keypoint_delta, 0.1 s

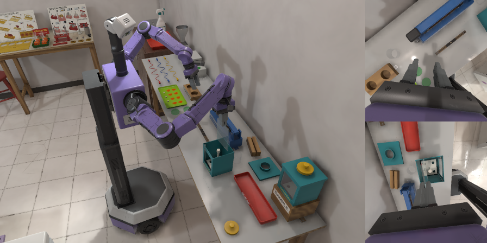R 164 820 1006, 3 100 -8, -93 0 -37, 3. L 51 881 1457, 29 94 -18, -51 -1 -86, 40. Base. Camera 1113, -2 62 78, 100 4 0

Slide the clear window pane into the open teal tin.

R496500499495500497504500501 L500500500500500500500500500 B500500500
